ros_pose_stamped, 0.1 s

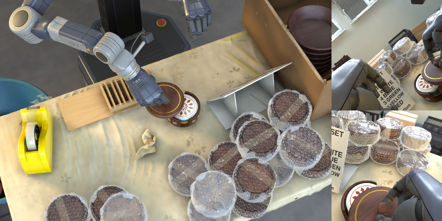R 625 -156 97, -2 45 -89, 100 2 -1, 9, tips 15 30 124, 15 63 126, 6 45 62, -10 42 56, -22 41 51. L 532 -5 189, 40 -10 -91, -88 23 -41, 12, tips 15 -28 124, 15 -66 125, 7 -44 74, -10 -40 66, -22 -39 60. Camera 1364 -508 1408, -46 22 -86, 46 89 -2
right_pose: {position: {x: 0.6249, y: -0.1560, z: 0.0975}, orientation: {x: -0.681, y: -0.695, z: -0.159, w: 0.167}}
right_gripper: {position: 0.0091}
right_thumb: {thumb_x: 0.0150, thumb_y: 0.0297, thumb_z: 0.1239}
right_index: {index_x: 0.0152, index_y: 0.0627, index_z: 0.1256}
right_middle: {middle_x: 0.0064, middle_y: 0.0449, middle_z: 0.0623}
right_ring: {ring_x: -0.0104, ring_y: 0.0421, ring_z: 0.0559}
right_little: {little_x: -0.0217, little_y: 0.0414, little_z: 0.0509}
left_pose: {position: {x: 0.5317, y: -0.0049, z: 0.1887}, orientation: {x: -0.598, y: 0.774, z: -0.165, w: 0.128}}
left_gripper: {position: 0.0116}
left_thumb: {thumb_x: 0.0152, thumb_y: -0.0283, thumb_z: 0.1240}
left_index: {index_x: 0.0152, index_y: -0.0660, index_z: 0.1250}
left_middle: {middle_x: 0.0067, middle_y: -0.0438, middle_z: 0.0740}
left_ring: {ring_x: -0.0096, ring_y: -0.0402, ring_z: 0.0658}
left_little: {little_x: -0.0217, little_y: -0.0388, little_z: 0.0595}

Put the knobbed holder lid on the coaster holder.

right_pose: {position: {x: 0.6504, y: -0.1145, z: 0.0945}, orientation: {x: -0.600, y: -0.765, z: -0.145, w: 0.182}}
right_gripper: {position: 0.0000}
right_thumb: {thumb_x: 0.0166, thumb_y: 0.0438, thumb_z: 0.1195}
right_index: {index_x: 0.0176, index_y: 0.0484, index_z: 0.1204}
right_middle: {middle_x: 0.0064, middle_y: 0.0450, middle_z: 0.0622}
right_ring: {ring_x: -0.0106, ring_y: 0.0423, ring_z: 0.0557}
right_little: {little_x: -0.0211, little_y: 0.0410, little_z: 0.0516}
left_pose: {position: {x: 0.5315, y: -0.0049, z: 0.1884}, orientation: {x: -0.598, y: 0.774, z: -0.165, w: 0.128}}
left_gripper: {position: 0.0108}
left_thumb: {thumb_x: 0.0151, thumb_y: -0.0277, thumb_z: 0.1243}
left_index: {index_x: 0.0150, index_y: -0.0660, index_z: 0.1249}
left_middle: {middle_x: 0.0066, middle_y: -0.0439, middle_z: 0.0741}
left_ring: {ring_x: -0.0097, ring_y: -0.0405, ring_z: 0.0652}
left_little: {little_x: -0.0215, little_y: -0.0387, little_z: 0.0595}
